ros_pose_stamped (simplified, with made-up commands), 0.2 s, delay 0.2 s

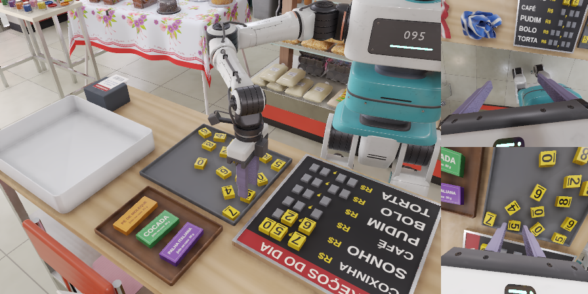R 500 -326 896, 0 0 -100, -99 16 0, 44. L 266 158 1159, 0 0 -100, 0 -100 0, 128. Base. Camera 1171 -112 1573, -73 -31 -61, -36 93 -5
right_pose: {position: {x: 0.5002, y: -0.3263, z: 0.8956}, orientation: {x: 0.649, y: -0.761, z: 0.002, w: 0.002}}
right_gripper: {position: 0.0443}
left_pose: {position: {x: 0.2663, y: 0.1577, z: 1.1587}, orientation: {x: 1.000, y: 0.000, z: 0.000, w: 0.001}}
left_gripper: {position: 0.1280}
base: {forward: 0.0000, left: 0.0000, turn_left: 0.000}

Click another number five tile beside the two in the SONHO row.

right_pose: {position: {x: 0.5008, y: -0.3261, z: 0.8758}, orientation: {x: 0.649, y: -0.761, z: 0.002, w: 0.002}}
